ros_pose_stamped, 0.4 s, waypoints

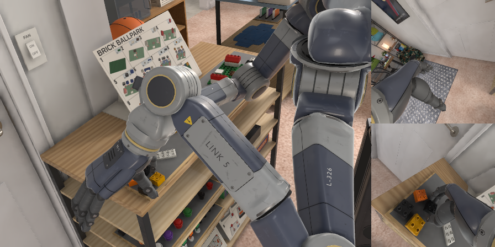R 536 74 28, 0 0 -100, 99 -10 0, 39, tips 15 20 125, 24 74 125, 6 73 125, -10 40 66, -21 39 59. L 402 411 296, 0 0 -100, -82 -57 0, 96, tips 15 12 123, 21 -106 124, 4 -106 125, -13 -107 122, -28 -104 102. Base. Camera 144 747 755, 27 -75 -60, -96 -28 -9
right_pose: {position: {x: 0.5358, y: 0.0743, z: 0.0283}, orientation: {x: 0.743, y: 0.669, z: -0.001, w: 0.001}}
right_gripper: {position: 0.0390}
right_thumb: {thumb_x: 0.0150, thumb_y: 0.0196, thumb_z: 0.1245}
right_index: {index_x: 0.0240, index_y: 0.0737, index_z: 0.1251}
right_middle: {middle_x: 0.0063, middle_y: 0.0734, middle_z: 0.1252}
right_ring: {ring_x: -0.0095, ring_y: 0.0400, ring_z: 0.0660}
right_little: {little_x: -0.0210, little_y: 0.0388, little_z: 0.0592}
left_pose: {position: {x: 0.4016, y: 0.4115, z: 0.2957}, orientation: {x: -0.885, y: 0.466, z: -0.002, w: 0.000}}
left_gripper: {position: 0.0960}
left_thumb: {thumb_x: 0.0151, thumb_y: 0.0120, thumb_z: 0.1231}
left_index: {index_x: 0.0211, index_y: -0.1057, index_z: 0.1242}
left_middle: {middle_x: 0.0040, middle_y: -0.1062, middle_z: 0.1253}
left_ring: {ring_x: -0.0125, ring_y: -0.1069, ring_z: 0.1215}
left_little: {little_x: -0.0281, little_y: -0.1044, little_z: 0.1022}
base: {forward: 0.0000, left: 0.0000, turn_left: 0.000}

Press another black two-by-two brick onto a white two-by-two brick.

right_pose: {position: {x: 0.5359, y: 0.0744, z: 0.0284}, orientation: {x: 0.743, y: 0.669, z: -0.001, w: 0.002}}
right_gripper: {position: 0.0284}
right_thumb: {thumb_x: 0.0150, thumb_y: 0.0246, thumb_z: 0.1245}
right_index: {index_x: 0.0240, index_y: 0.0697, index_z: 0.1251}
right_middle: {middle_x: 0.0063, middle_y: 0.0684, middle_z: 0.1252}
right_ring: {ring_x: -0.0095, ring_y: 0.0399, ring_z: 0.0660}
right_little: {little_x: -0.0207, little_y: 0.0388, little_z: 0.0591}
left_pose: {position: {x: 0.4015, y: 0.4113, z: 0.2958}, orientation: {x: -0.885, y: 0.466, z: -0.001, w: 0.000}}
